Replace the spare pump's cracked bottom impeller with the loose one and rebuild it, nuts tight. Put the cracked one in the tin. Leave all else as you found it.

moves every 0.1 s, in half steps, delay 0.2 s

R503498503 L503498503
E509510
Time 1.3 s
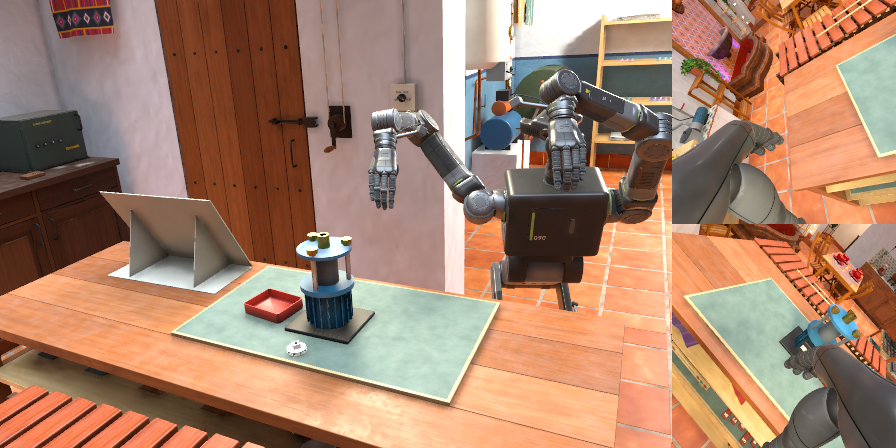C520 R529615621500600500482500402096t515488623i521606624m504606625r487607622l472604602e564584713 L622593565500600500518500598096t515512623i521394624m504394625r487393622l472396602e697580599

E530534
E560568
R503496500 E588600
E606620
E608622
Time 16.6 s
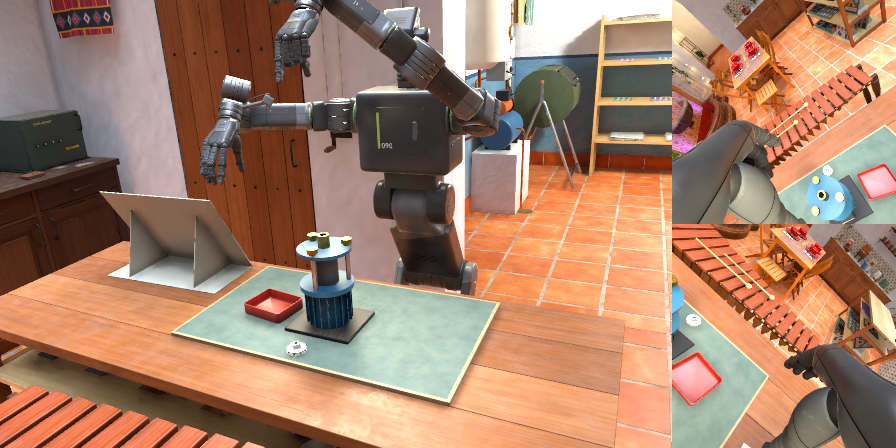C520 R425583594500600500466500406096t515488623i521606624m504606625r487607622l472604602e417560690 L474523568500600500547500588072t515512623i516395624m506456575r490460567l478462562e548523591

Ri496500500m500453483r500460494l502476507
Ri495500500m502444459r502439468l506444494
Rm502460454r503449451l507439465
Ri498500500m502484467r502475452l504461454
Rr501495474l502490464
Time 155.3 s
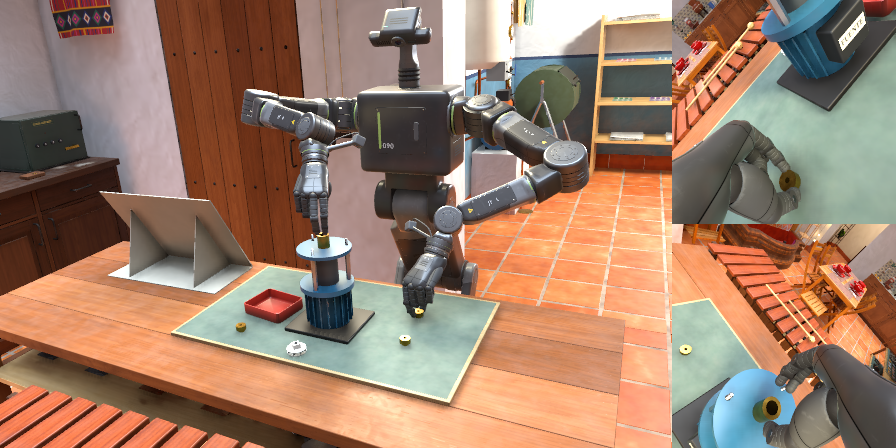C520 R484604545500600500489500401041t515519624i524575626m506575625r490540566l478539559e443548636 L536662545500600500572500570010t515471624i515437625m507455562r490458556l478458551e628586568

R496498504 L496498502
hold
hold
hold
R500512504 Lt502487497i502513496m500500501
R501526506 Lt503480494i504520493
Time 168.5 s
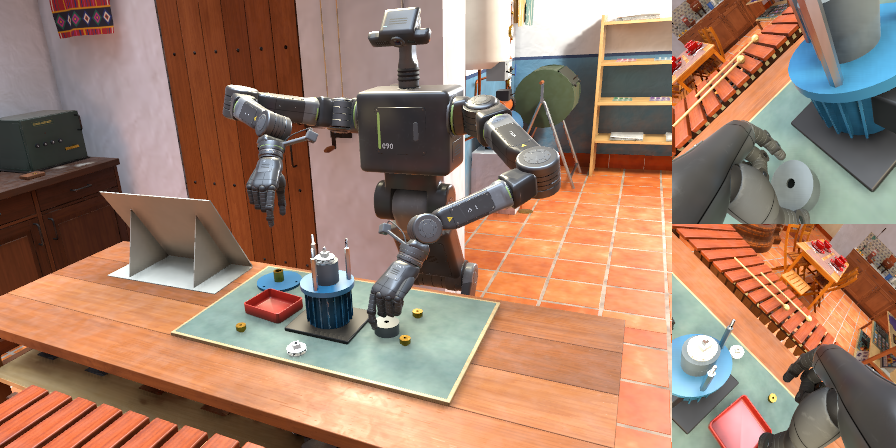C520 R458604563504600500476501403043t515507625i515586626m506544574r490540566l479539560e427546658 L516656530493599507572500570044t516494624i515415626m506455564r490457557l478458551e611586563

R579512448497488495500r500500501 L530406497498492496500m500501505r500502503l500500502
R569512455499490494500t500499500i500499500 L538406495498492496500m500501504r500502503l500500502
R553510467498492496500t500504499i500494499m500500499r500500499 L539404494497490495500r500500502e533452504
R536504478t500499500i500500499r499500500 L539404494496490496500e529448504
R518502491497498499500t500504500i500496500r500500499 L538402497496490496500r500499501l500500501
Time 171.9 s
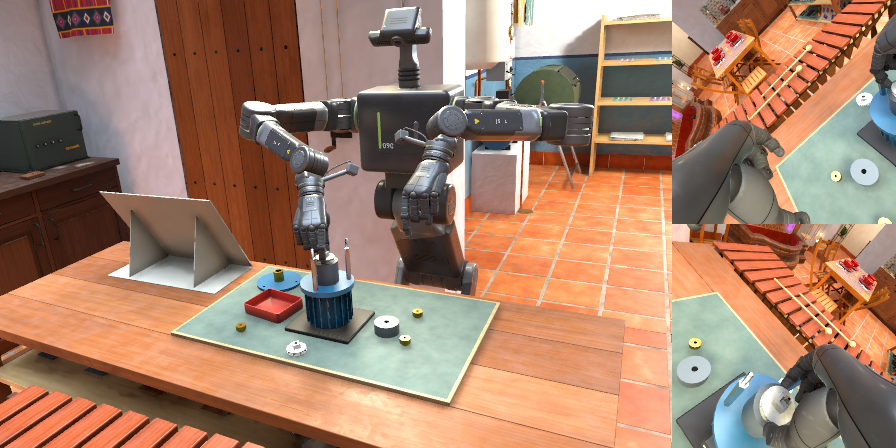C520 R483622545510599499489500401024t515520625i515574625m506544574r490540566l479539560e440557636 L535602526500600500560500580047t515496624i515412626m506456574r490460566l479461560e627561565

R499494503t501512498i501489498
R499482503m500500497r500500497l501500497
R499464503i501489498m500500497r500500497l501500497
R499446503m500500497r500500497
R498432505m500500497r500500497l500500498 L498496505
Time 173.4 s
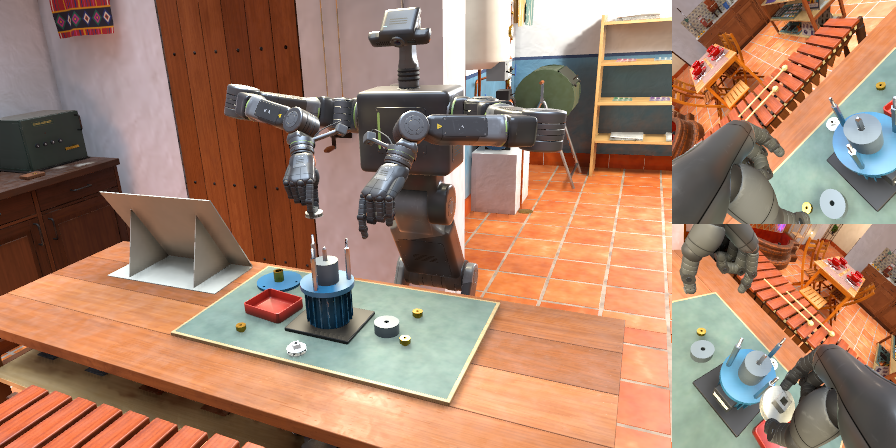C520 R477604571510599498485499401022t515521624i515572625m506545563r490541557l479541552e427546659 L511603535497600504568499573047t515496624i515412626m506456574r490460566l479461560e608562560

R495610531e491552504 L414512529503510505500
R494610532500502500500 L425512528502510504500
R496608533 L446508522502508504500
R497606530 L463504516
R497598521e501560502 L484502508501502502500
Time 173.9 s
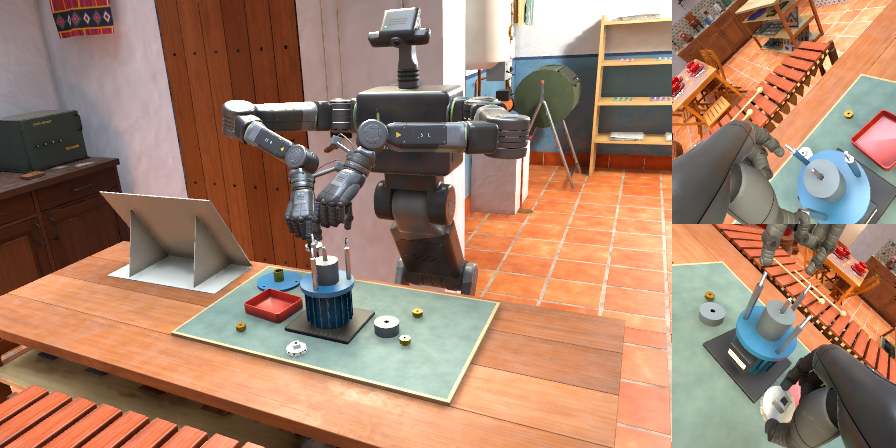C520 R475629581511599498484500401022t515522624i515572625m506545562r490542556l478542551e422560663 L490606542494600507575500567047t515496624i515412626m506456574r490460566l479461560e589564559

R498588514e505552497
R501576506e508548494
R504562503e508542494
R503542501
R501526502 L503496501
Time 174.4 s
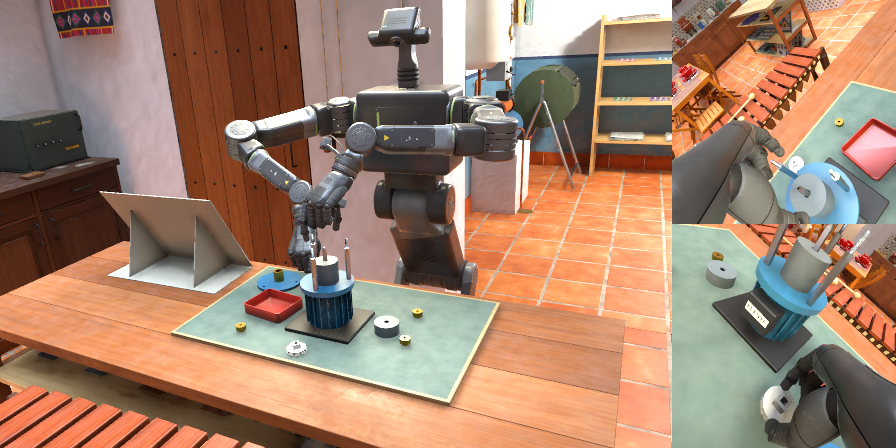C520 R474655587511599498483500401022t515522624i515572625m506545562r490542556l478542551e423575663 L483608545494599508577499564047t515496624i515412626m506456574r490460566l479461560e584565560

R501512502500502500500
hold
hold
hold
hold
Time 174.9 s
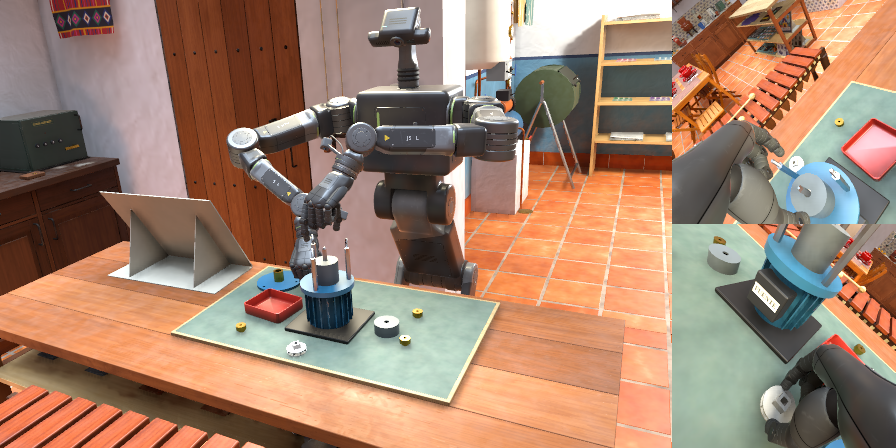C520 R474663587511599498483500402022t515522624i515572625m506545562r490542556l478542551e424580663 L483608545494599508577500564047t515496624i515412626m506456574r490460566l479461560e584565560

R502498499 L503498501
R504498498 L504498500
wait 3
L503512501
L503526501
L503546501e500516500
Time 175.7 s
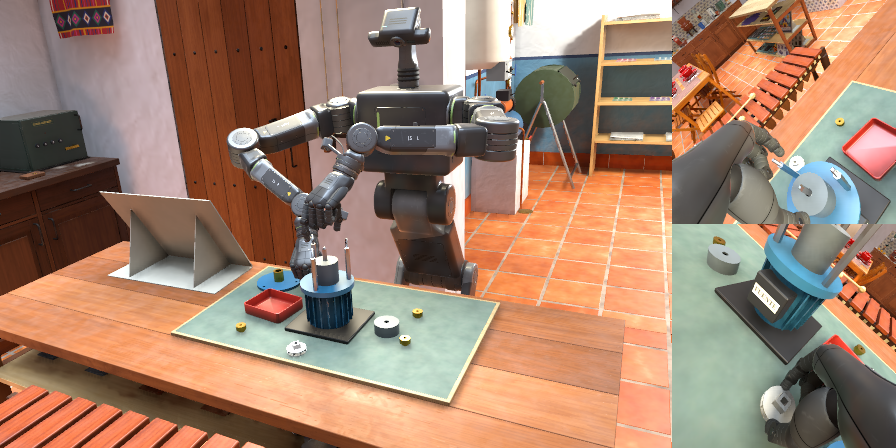C520 R474663586511599498482500402022t515521624i515572625m506545562r490542556l478542551e424580662 L483608545494599508577500564047t515496624i515412626m506456574r490460566l479461560e585565560

L503556501
L503560501
L504554503
L503540501
L503528501t500498500i500502500
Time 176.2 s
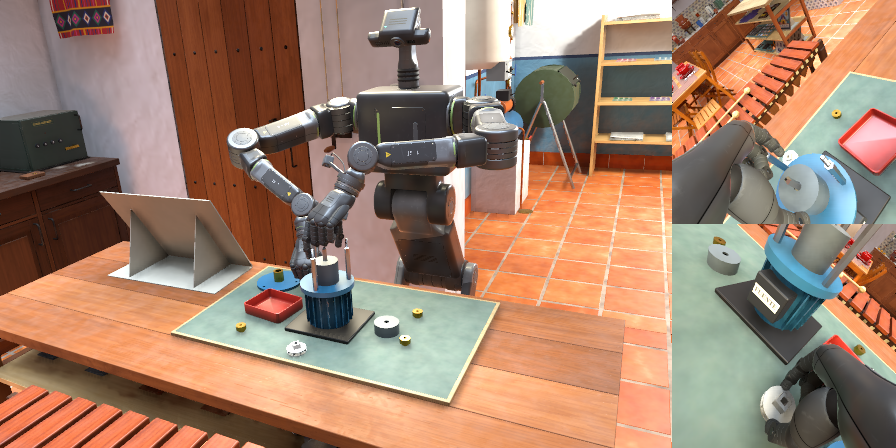C520 R474663586511599498482500402022t515521624i515572625m506545562r490542556l478542551e424580662 L483618545494599509577499564047t515496624i515412626m506456574r490460566l479461560e585570560

L501514502t500492500i500508500
Lt500489500i500511500
L503498501498500501500t500489500i500510500
Rt501508499i501492499r500501500 Lt500497500i500503500r500500499l500500499
Rt500503500i500497500 Lt501494499i501507499m500500497r500500498l500500498
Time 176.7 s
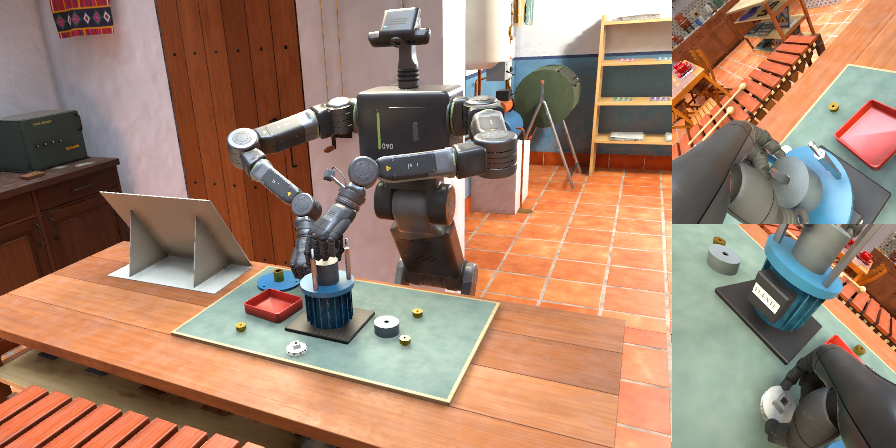C520 R474663586511599498482500402022t515521624i515572625m506545562r490542556l478542551e424580662 L483626545494599509577499564037t515490625i515418626m506456574r490460566l479461560e585574560

Rt500499500i500501500r500499500 Lt501490499i501510499r500500497l501500497
Rt500499500i500501500r500499500 Lm500500497r500500497
Rt500498500i500502500 L501494502t500487499i501512499m500500497r500500497l501500497
Rt500498500i500502500 L501482502m500500497r500500497
Rt500495500i500506500m500500502r500500501l500499501 L501466502m500500497r500500497l500500498
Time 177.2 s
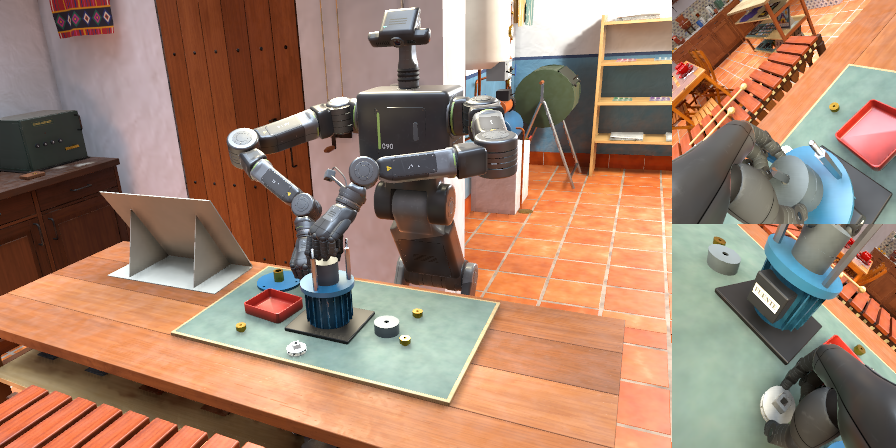C520 R474663586511599498482500402024t514520624i515574626m506545562r490542556l478542551e424580662 L483626545493599508577500564035t515488624i515420625m506456571r490460563l479461557e585574560

R501486502t500494500i500507500m500499506r500498503 L503446501m500500497r500500497l500500498
R503468501m500499508r500499506l501498505 L503432501
R502444499t501497500m500499507l500499504 L503426501m500500497r500499497l500499498e502460499
R502426499m500500506r500500503l501498504 L504428504e497458499
R503412492i501500500r500500502l501498503 L514430506500496500500m500500497l500499498
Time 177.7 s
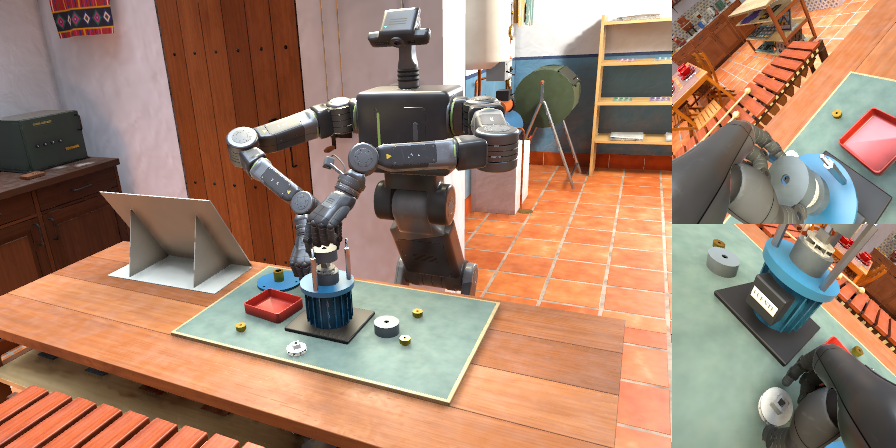C520 R474662586511599498483500402032t514514625i515580626m506544566r490541558l478541552e423578663 L483619545493599508577500564034t515488624i515420625m506456567r491461560l479461554e585569560

R507406488r500500502l501499503e499440494 L531442514500494500500
R508396480501498502500m500500501r500500502e502432490 L563458523500486500500m500499498r499499499l500499499
R509394478r500500502e506434490 L591480531500480500500
R510394475500498500500r500500502l500500501e506434495 L607498536502474499500
R510394475 L606510539502474499500t501487499r500498499l500499499
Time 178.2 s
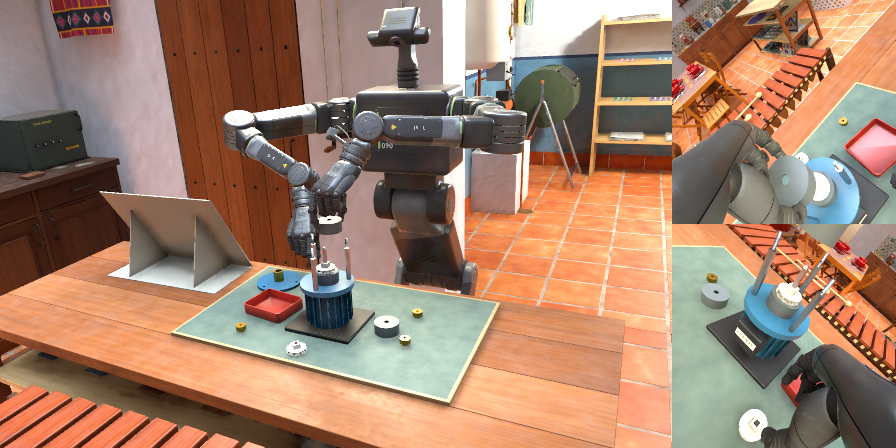C520 R475639584510599498483500402034t515513625i515581626m506544574r490540564l479538558e422564663 L489602547493599507573500568035t515488624i515420626m506456563r491460557l479460552e591561559

R508394471l500501501 L596538535502476499500
R508400467500498500500 L579568530502482499500
R512412447 L560592522501488497500
R516434429500496500500e536464451 L541602515499492498500e533546508
R523466411500496500500 L533608513500494500500e522546509
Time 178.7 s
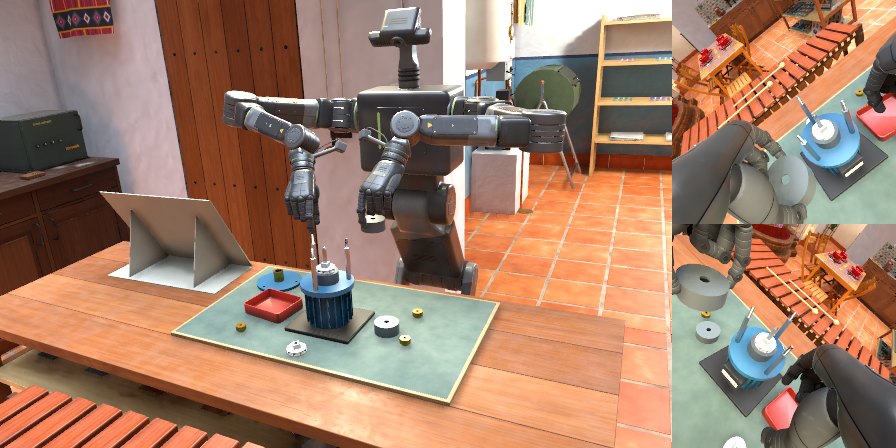C520 R477612576510599498484500401034t515513625i515581626m506543574r490540566l479539559e425550661 L514608555491599506558500582035t515488624i515420626m506455562r490457556l478458551e612564560

R525494405500494500500 L531608514500494500500
R525514410 L531606514500492500500
R519518421498496501500 L529606514500492500500
R515516444 L521594510
R509510464498498501500 L512584510500498500500e500540509
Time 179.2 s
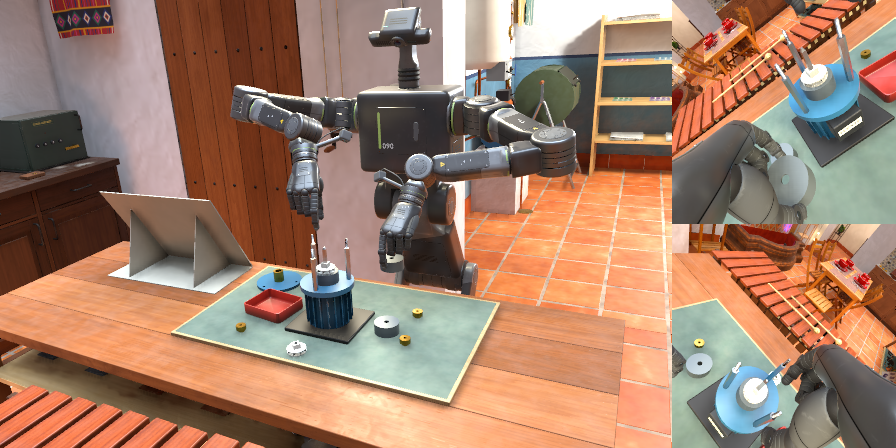C520 R481605554511599499488501401034t515513625i515581626m506543574r490540566l479539560e435546645 L523636557491599506552500585035t515488624i515420626m506455562r490457556l478458551e619577563

R503504483 L505572506e492532506
L500558504e491526504
L498542501
L498526501
L501512502
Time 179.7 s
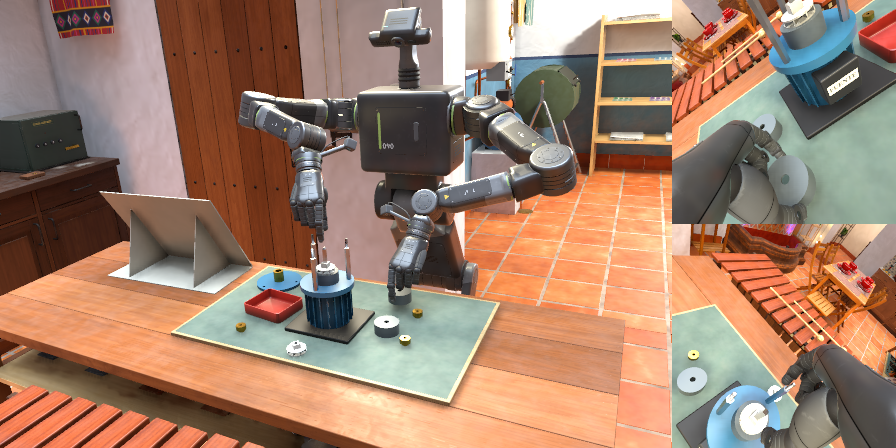C520 R483608545510599499490500401034t515513625i515581626m506543574r490540566l479539560e441549637 L527657559491599506550500587035t515488624i515420626m506455562r490457556l478458551e619587565

hold
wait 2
L499498503
R497498504 L497496504
hold
hold
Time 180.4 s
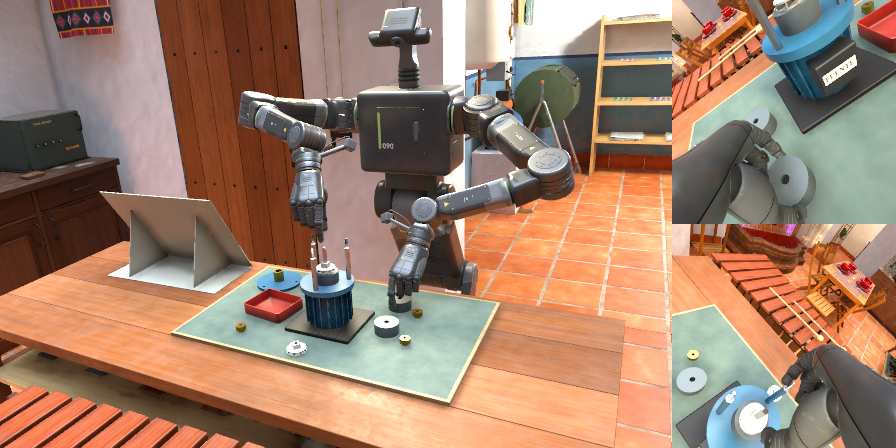C520 R483608545510599499489500401034t515513625i515581626m506543574r490540566l479539560e440549638 L527661559491599506550500587035t515488624i515420626m506455562r490457556l478458551e619589566

hold
R502508504
R504520503
R504536503
R501548502e502518495
R499556503
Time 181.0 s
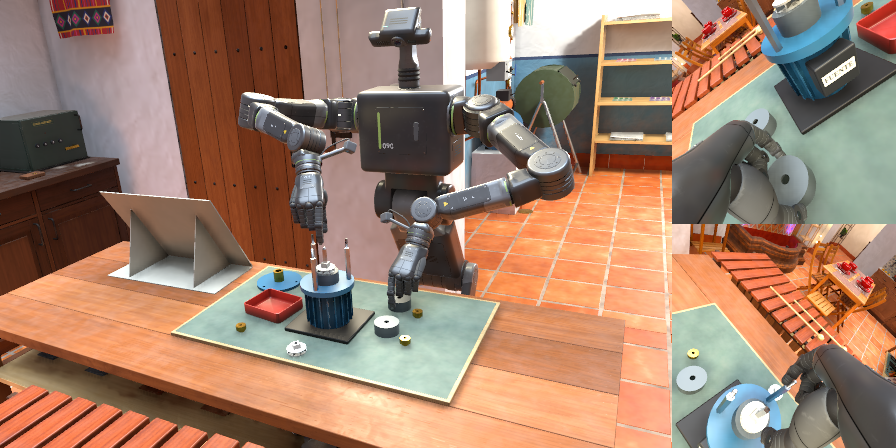C520 R483610545510599499489500401034t515513625i515581626m506543574r490540566l479539560e440551637 L526661559491599505550500587035t515488624i515420626m506455562r490457556l478458551e618589566

R499556503
R499550503
R499542503
R499532503
R499522503t500503500i500497500
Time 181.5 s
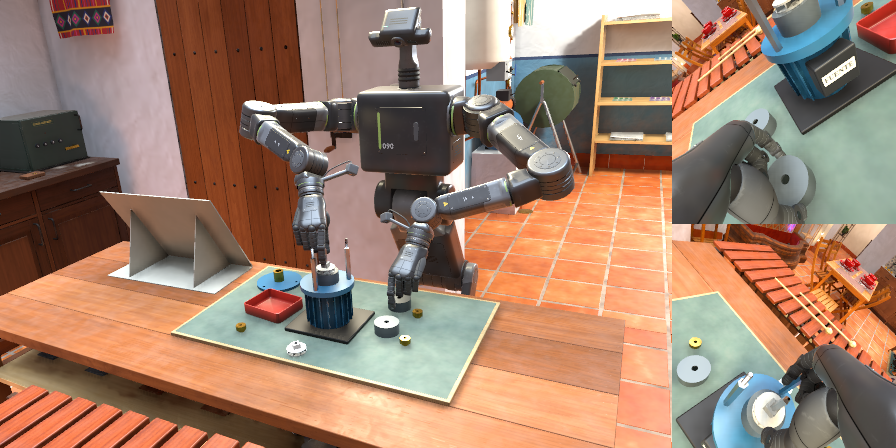C520 R483624545510599499490500401034t515513625i515581626m506543574r490540566l479539560e441557636 L526661559491599506550500587035t515488624i515420626m506455562r490457556l478458551e618589566

R499510503t500508500i500492500
Rt500512500i500488500 Lt501491499i500509499
Rt500501500i500498500 Lt500497500i500503500
Rt500505499i500495499m500500499r500500499l500500499 Lt500501500i500499500
Rt501509498i501491498m500500497r500500497l500500497 Lt500501500
